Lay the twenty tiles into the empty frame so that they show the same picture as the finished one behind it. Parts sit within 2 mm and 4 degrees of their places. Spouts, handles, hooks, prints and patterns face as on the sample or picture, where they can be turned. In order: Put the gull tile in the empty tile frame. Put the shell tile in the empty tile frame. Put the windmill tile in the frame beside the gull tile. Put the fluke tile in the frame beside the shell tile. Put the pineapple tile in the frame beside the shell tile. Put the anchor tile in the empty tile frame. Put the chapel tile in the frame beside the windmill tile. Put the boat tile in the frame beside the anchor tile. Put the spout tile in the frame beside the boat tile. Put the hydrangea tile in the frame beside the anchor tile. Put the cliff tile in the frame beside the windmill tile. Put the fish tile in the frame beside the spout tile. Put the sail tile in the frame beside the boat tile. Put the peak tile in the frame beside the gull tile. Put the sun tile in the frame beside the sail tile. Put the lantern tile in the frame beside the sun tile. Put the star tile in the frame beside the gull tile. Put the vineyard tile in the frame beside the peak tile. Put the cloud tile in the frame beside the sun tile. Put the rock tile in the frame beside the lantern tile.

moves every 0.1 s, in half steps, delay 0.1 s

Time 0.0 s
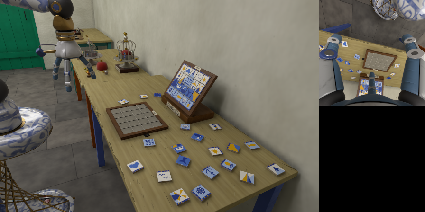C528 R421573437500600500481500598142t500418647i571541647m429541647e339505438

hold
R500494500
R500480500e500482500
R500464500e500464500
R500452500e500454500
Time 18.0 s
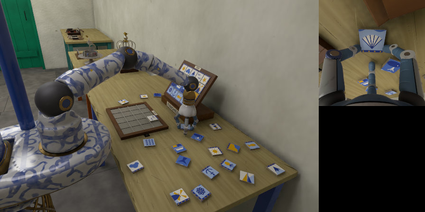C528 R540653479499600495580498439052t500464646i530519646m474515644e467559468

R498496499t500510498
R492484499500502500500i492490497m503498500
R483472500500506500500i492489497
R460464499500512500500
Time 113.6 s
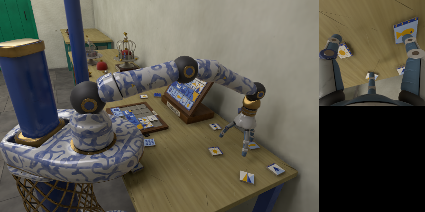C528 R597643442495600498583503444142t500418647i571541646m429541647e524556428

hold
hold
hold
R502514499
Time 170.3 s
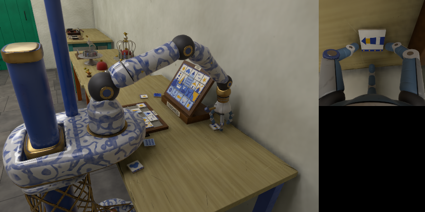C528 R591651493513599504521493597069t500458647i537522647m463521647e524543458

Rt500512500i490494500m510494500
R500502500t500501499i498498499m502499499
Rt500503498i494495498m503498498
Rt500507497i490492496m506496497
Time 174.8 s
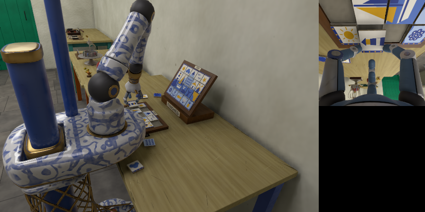C528 R462641539485594531402483505047t500465647i532519647m481511643e483514476

R507512505491502496500
R505516504
R502514501t500507498i492492497
R501510498t500502499i498497499
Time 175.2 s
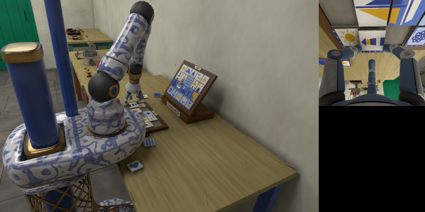C528 R463644540487595527401485506047t500465647i532519647m481511643e483516479

R501508498498500499500t500499500i501500500m499500500
R501506498t500499500i501500500m499501500
Rt500498500i502500500m498501500
Rt500497500i502501500m497502500
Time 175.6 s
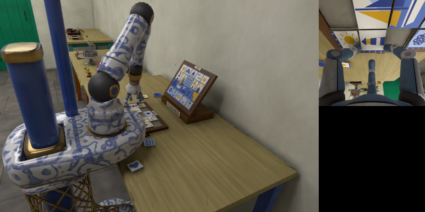C528 R463646539487595527401485506049t500464646i534520647m480511643e483517480

Rt500494500i505502500m492504501
R500498500t500490501i507503500m486508503
Rt500489500i504502500m487508503
Rt500491500i501500500m490506502
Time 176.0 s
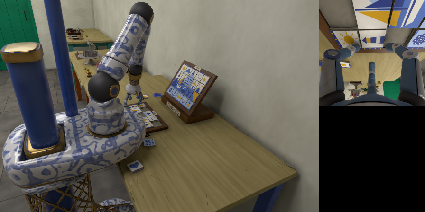C528 R463645539487596527401485506061t500459646i538522647m473515644e482517480

R501500498i499499500
Rm497502500
R500500500
R501498503t500500501
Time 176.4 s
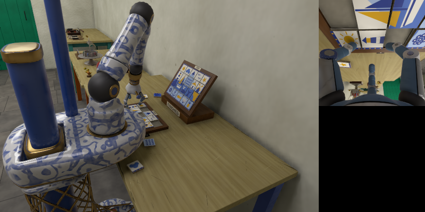C528 R463645539487596527401485506074t500452646i539522647m463521646e482517480

R503486508
R506474517499502502500t500503500
R514468542500506500500t500504500e503500497
R522472564498510499500t500504500
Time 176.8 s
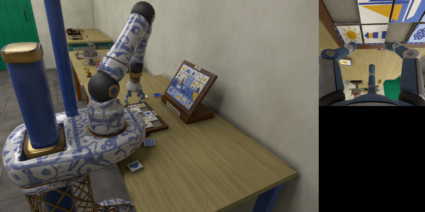C528 R464642541487596526401485507075t500452647i539522647m462522646e484516478

R525482585496512499500
R532490596496514499500
R533498598499514497500
R531504598499514497500
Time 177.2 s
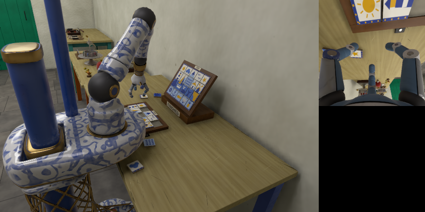C528 R470638560490596525402486517072t500456647i539522647m462522646e485522483

R529510591499512497500
R527514581499512497500
R520514564499510497500
R512514547501506498500
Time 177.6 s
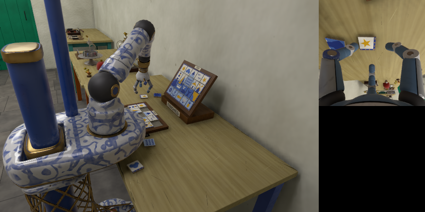C528 R476640578493597523404487526072t500456647i539522647m462522646e484535494

R507514526
R504510512
R502504505
R501500503500502500500
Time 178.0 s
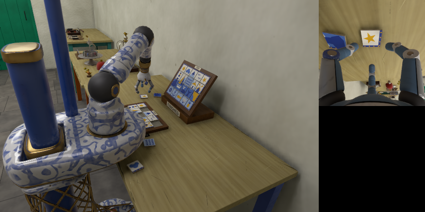C528 R478643583494597523405488527072t500456647i539522647m462522646e483541498

R500500500
hold
hold
hold
R499508504
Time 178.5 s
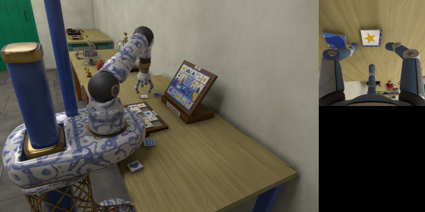C528 R478643584494597523405488528072t500456647i539522647m462522646e483542498

R496518509
R495526513
R496530511
R497528507
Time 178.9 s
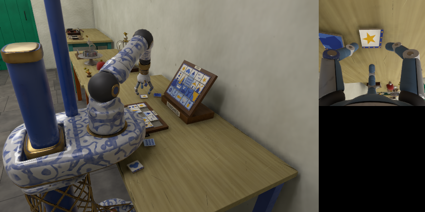C528 R477647586494597523405488528072t500456647i539522647m462522646e482545500

R498524506t500503500i497499500m502499501
R499514502t500509500i493496500m507496501
R500508500t500513500i489494500m510494501
Rt500512500i489494500m511494500
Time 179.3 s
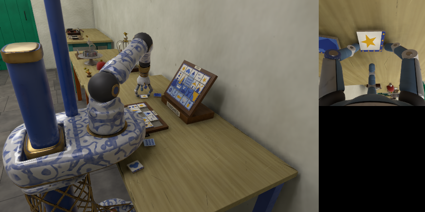C528 R477651587495597523405488528067t500459647i536521647m464521647e482549502

Rt500503499i497498499m503498499
R497506501t500505497i494494497m504497497
Rt500508496i490490495m507496496
hold
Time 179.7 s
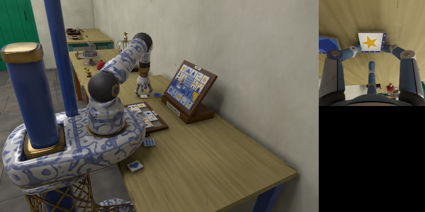C528 R477651587495597523405488528052t500464646i530520646m474515645e482549502

Rt500510498i491490497m506497498
R499500497
R502488490502508501500m501499500
R505474481502516501500
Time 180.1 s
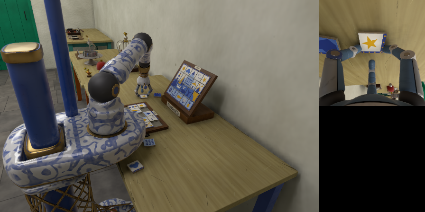C528 R477651586495597523405488528046t500465646i530520646m480512643e481549502

R510466463502530501500
R514466447502542501500i492488497
R516470436503552499500
R517476427503556499500
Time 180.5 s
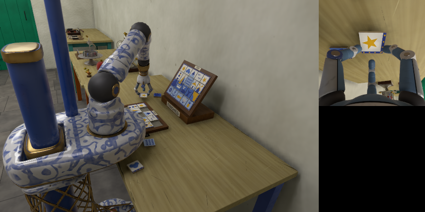C528 R479645578501596526415487551046t500465646i530520646m480511643e480537497

R518480426503558499500
R517484427503558499500
R517486427503560499500
R519488428503560497500
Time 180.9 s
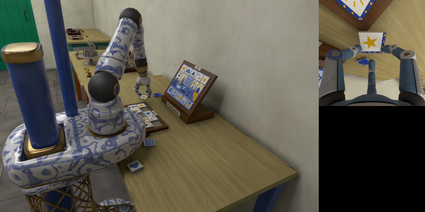C528 R483641562513596526443485581047t500465646i530520646m480511643e470523491

R519488428501558496500
R517490427501558496500i492487497
R517492427500560496500
R519494428500560496500
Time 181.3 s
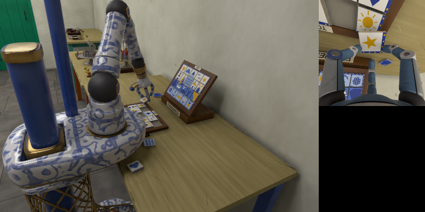C528 R487639547524595521482483597047t500465646i531520646m480511643e457516487

R519494428500560496500
R519494430500560496500
R517496429500560496500
R517498429500558496500
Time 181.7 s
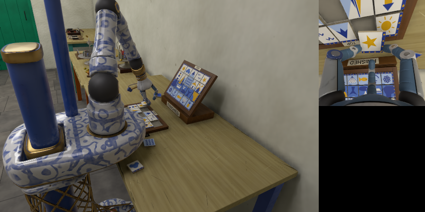C528 R492638531533594509525482595047t500465646i531519647m480511643e447514484

R519498428498558495500
R520496431498558495500
R519498430498558495500
R519498428498560495500e484508507
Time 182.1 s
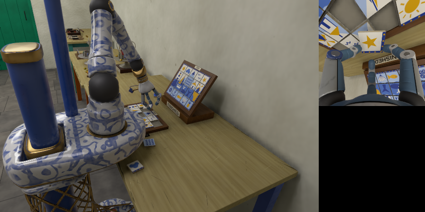C528 R495638518537593495558481580047t500465646i531519647m480511643e442514484

R521500429497558497500e492510510
R520502431497558497500e502510511
R520502431497558497500
R520502431497558497500
